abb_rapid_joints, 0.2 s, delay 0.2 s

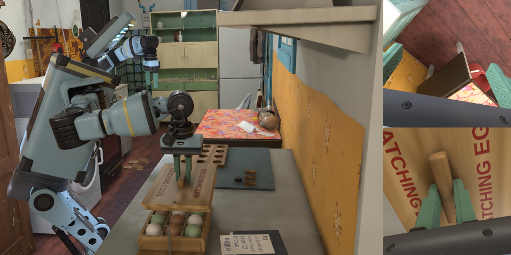R joints 121 115 -84 94 88 -102 -78, 217 -703 148, 0 0 -100, -84 55 0, 18. L joints 140 40 -86 107 115 -103 71, 430 168 295, 0 0 -100, 0 100 0, 110. Torso joints 421. Base. Camera -148 -1580 540, 40 88 -25, 91 -42 -3
T_ROB_R: MoveAbsJ [120.6,114.8,-83.7,94.0,88.3,-101.6,-77.9], vmax, fine, tool0;
T_ROB_R: g_MoveTo 17.6;
T_ROB_L: MoveAbsJ [140.1,39.5,-85.8,107.1,114.8,-102.8,71.1], vmax, fine, tool0;
T_ROB_L: g_MoveTo 110.0;
Set_torso [421.0];
Set_base [0.0,0.0,0.0];

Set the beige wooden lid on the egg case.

T_ROB_R: MoveAbsJ [116.4,117.7,-81.9,90.4,88.8,-99.6,-84.4], vmax, fine, tool0;
T_ROB_R: g_MoveTo 0.0;
T_ROB_L: MoveAbsJ [139.8,39.6,-85.9,107.2,114.7,-102.7,71.1], vmax, fine, tool0;
Set_torso [422.2];
